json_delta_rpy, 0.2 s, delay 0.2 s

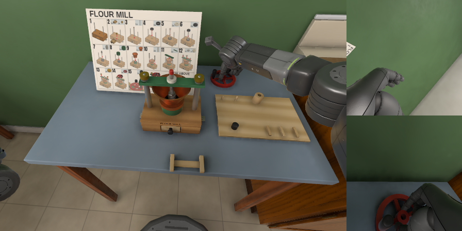R 741 -180 815, 11 14 -98, 79 -61 0, 12, tips 15 26 124, 15 62 125, 7 44 66, -10 40 58, -21 40 53. L 309 441 1122, 0 0 100, -97 -26 0, 96, tips 15 11 123, 21 -104 125, 4 -105 125, -12 -105 122, -28 -103 103. Base. Head 4 45. Camera 133 7 1291, 61 4 -79, 6 -100 -1

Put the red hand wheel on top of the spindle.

{"right": {"position": {"x": -12.4, "y": 4.8, "z": 21.9}, "rotation": {"roll": 0.0, "pitch": 0.0, "yaw": 4.5}, "grip": 0.00, "thumb": {"thumb_x": 0.6, "thumb_y": 2.5, "thumb_z": -0.7}, "index": {"index_x": 0.5, "index_y": -2.0, "index_z": -0.7}, "ring": {"ring_x": -0.9, "ring_y": 0.7, "ring_z": -0.5}}}
